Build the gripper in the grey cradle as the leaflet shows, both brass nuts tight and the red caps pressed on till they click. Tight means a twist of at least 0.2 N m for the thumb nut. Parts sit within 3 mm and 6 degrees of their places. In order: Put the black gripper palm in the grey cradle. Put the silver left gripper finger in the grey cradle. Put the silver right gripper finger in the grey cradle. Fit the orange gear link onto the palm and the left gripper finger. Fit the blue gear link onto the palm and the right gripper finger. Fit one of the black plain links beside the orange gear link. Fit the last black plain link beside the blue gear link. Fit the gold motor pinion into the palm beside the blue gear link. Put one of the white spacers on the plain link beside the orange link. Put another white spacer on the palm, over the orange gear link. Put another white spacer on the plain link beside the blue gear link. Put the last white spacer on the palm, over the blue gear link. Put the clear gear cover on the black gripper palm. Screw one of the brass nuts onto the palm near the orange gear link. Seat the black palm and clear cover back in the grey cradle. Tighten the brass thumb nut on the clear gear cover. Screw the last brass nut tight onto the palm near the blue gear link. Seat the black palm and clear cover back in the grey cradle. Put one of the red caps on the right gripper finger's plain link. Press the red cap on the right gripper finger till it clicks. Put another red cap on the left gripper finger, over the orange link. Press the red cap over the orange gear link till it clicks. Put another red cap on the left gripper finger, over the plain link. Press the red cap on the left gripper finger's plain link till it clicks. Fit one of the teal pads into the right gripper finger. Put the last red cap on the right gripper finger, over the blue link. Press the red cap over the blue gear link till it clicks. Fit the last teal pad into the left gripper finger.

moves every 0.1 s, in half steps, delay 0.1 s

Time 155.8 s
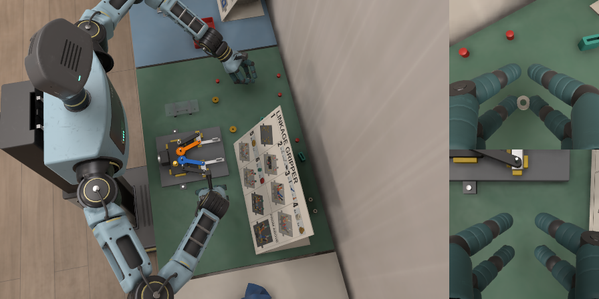C569 R483815336492591540598501519019t519482631i519518631m481518631r481482631e452736253 L516821450564571469455502411005t519511631i519489631m481487632r481512632e422741492

L369500361497570503500m500510496r500492496
L371500361498570500500m500511496r500491496
L371498359498570500500
L371498361498570500500m500511496
L371498361498570500500r500490496
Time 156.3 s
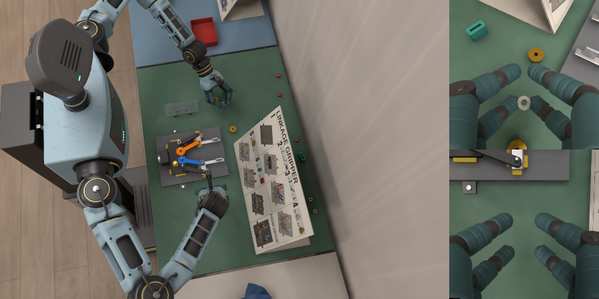C569 R483815336492591540598501519019t519482631i519518631m481518631r481482631e452736253 L491821423543571444420501441005t519511631i519489631m481488632r481512631e418738494

L372498363499570502500
L372498363499570502500m500511495r500489496
L374498364499570502500e566518467
L382498372498568500500m500512495
L394500388498564500500r500488495
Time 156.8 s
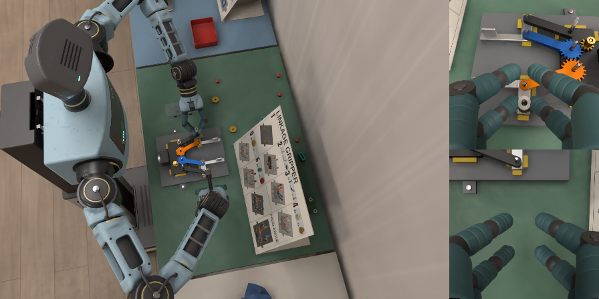C569 R483815336492591540598500519019t519482631i519518631m481518631r481482631e452736253 L466821396512571431401501483005t519511631i519489631m481489631r481512632e424742491

L417506413498552500500
L440512441498538500500
L465512465498524500500m500512495r500487495
hold
hold
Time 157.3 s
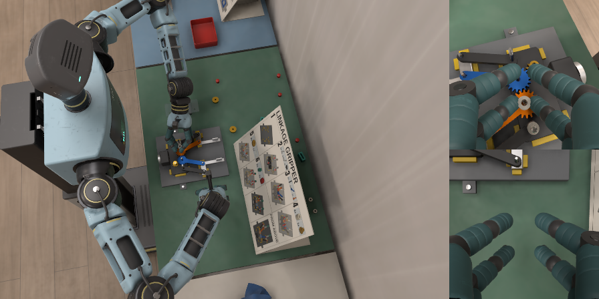C569 R483815336492591540598500519019t519482631i519518631m481518631r481482631e452736253 L453823382492571430401501511005t519511631i519489631m481489631r481512631e435746484

L495500497
Lr500486494
Lm500513494
hold
L498500500r500485494
L499504502502500500500
L500508502
L500508502m500514494r500485494
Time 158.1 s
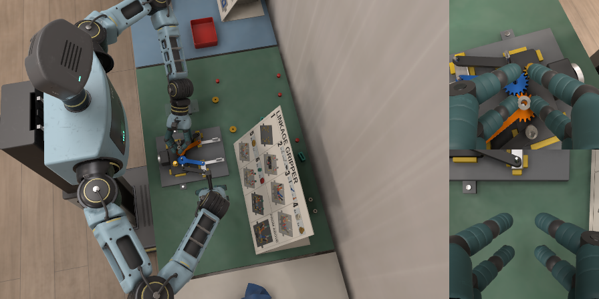C569 R483815336492591540598500519019t519482631i519518631m481518631r481482631e452736253 L452823381491570430401500514005t519511631i519489631m481488631r481512631e436746483

L500508500
L498508500
L498508499r500484493
Lm500515494
L498502500
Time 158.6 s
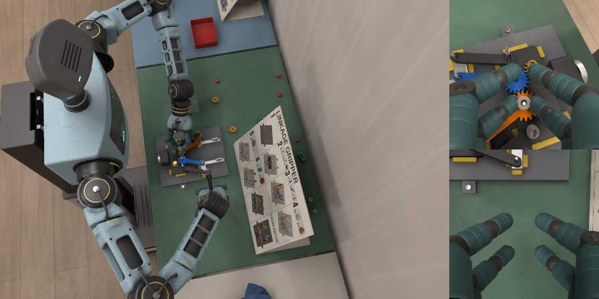C569 R483815336492591540598500519019t519482631i519518631m481518631r481482631e452736253 L452825381491571430401500514005t519511631i519489631m481488631r481512631e437747482

hold
Lr500484493
Lm500516493
hold
Lr500483493
L496502501
L496508501501498498500m500517492r500483492
L496516501
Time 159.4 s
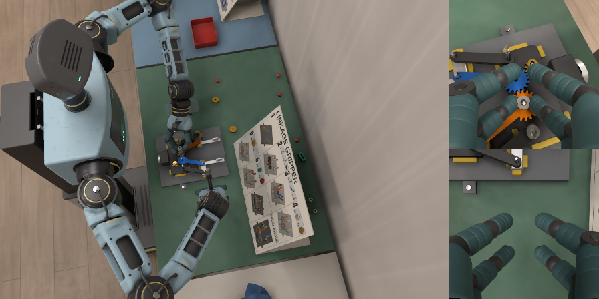C569 R483815336492591540598500519019t519482631i519518631m481518631r481482631e452736253 L452825381491571430401500514005t519511631i519489631m481488632r481511632e437747482

L498520499
L498518500m500518492
L498514500
L498510500
L498508500
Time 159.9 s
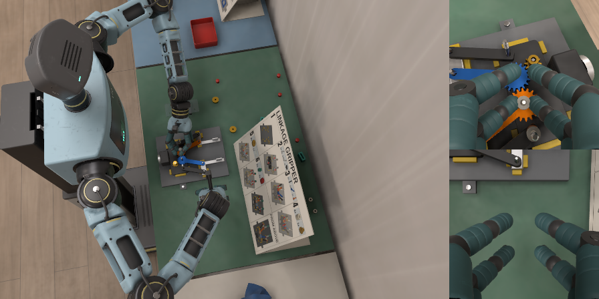C569 R483815336492591540598500519019t519482631i519518631m481518631r481482631e452736253 L452828381492571430401501513005t519511631i519489631m481488632r481511631e437749481

hold
Lm500519491
Lr500482491
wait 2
Lt500512500i500488500m500506493r500495493
Lt500520500i500480500m500496495r500506495
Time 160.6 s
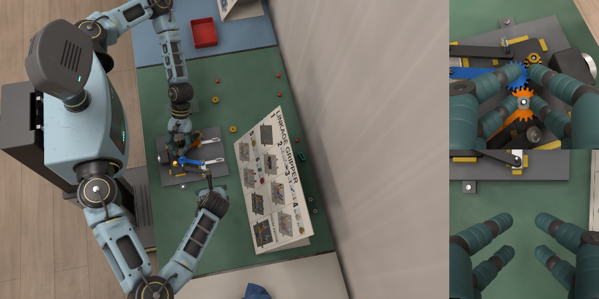C569 R483815336492591540598500519019t519482631i519518631m481518631r481482631e452736253 L452830381492571430401501513005t519511631i519489631m481488632r481511631e437749481

Lm500493496r500509496
Lt500510500m500490498r500511498
L496498501m500487502r500513502
Lm500488503r500511503
Lm500491503r500508503
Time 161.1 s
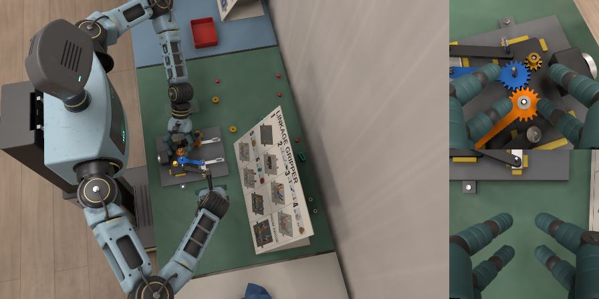C569 R483815336492591540598500519019t519482631i519518631m481518631r481482631e452736253 L452830381492571430401501513044t519530631i519470631m481479627r481522627e437749481

Lr500505502
Lm500497501
Lr500501501
L498492500
L498480500
L500464502500498500500e500476508
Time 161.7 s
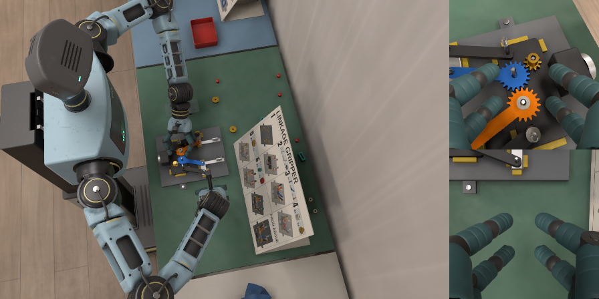C569 R483815336492591540598500519019t519482631i519518631m481518631r481482631e452736253 L452830381492571430401501513045t519530631i519470631m481470631r481531631e437749481

L503448503502492500500
L512446514508472500500
L523456525515446501500
L543466543521418503500
L568470560526392506500
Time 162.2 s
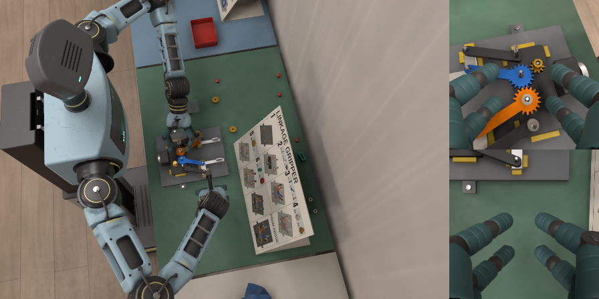C569 R483815336492591540598501519019t519482631i519518631m481518631r481482631e452736253 L454821383500574433400501501045t519531631i519470631m481470631r481531631e435744485

L588470573529374509500
L600470581528366514500
L605470584525362517500
L605470585522362521500
L605470585517364527500e558506461
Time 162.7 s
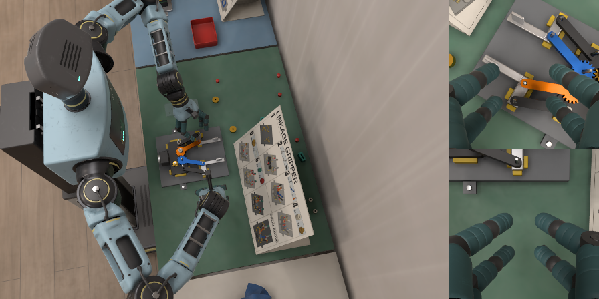C569 R483815336492591540598500519019t519482631i519518631m481518631r481482631e452736253 L471816397535587464429499430045t519531631i519469631m481470631r481531631e428750487

L603470586511364530500e566496457
L603470584506366534500
L603470584500366535500
L603470584494366534500
L601470586487366532500
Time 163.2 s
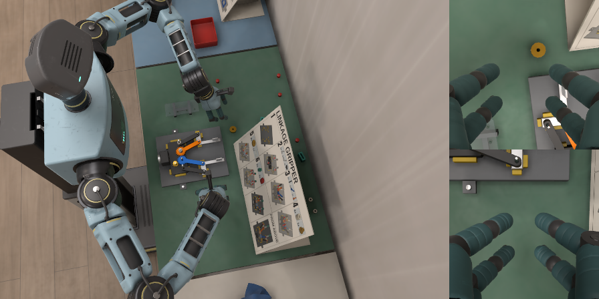C569 R483815336492591540598500519019t519482631i519518631m481518631r481482631e452736253 L490812413532595501504499400045t519531631i519469631m481470631r481531631e439750480

L601470586482366529500
L600470589477366524500
L600472589472368519500
L600472589468368514500
L595474586466370506500
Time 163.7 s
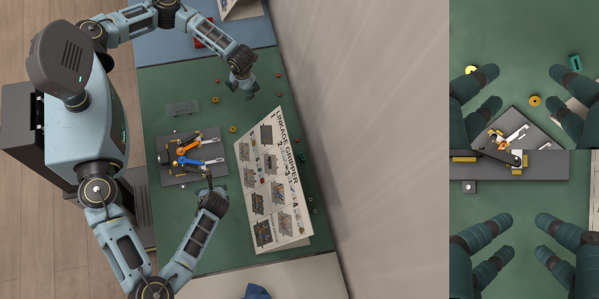C569 R483815336492591540598500519019t519482631i519518631m481518631r481482631e451736253 L513806433503600507587500451045t519531631i519469631m481470631r481531631e447749472

L585476580467372500500
L570480567470388497500
L552486551478412495500
L530490532485442496500
L516496517493468496500
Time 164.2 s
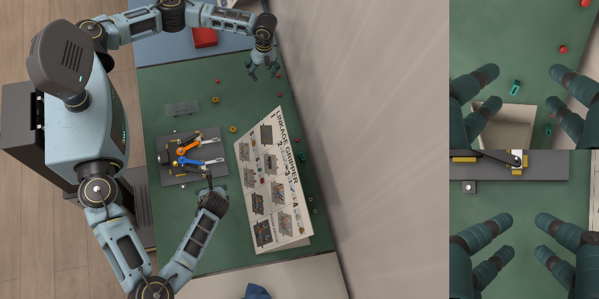C569 R483815336492591540598500519019t519482631i519518631m481518631r481482631e451736253 L529801447503599487596501529045t519531631i519469631m481470631r481531631e451747467

hold
hold
L498498500500498498500
hold
hold
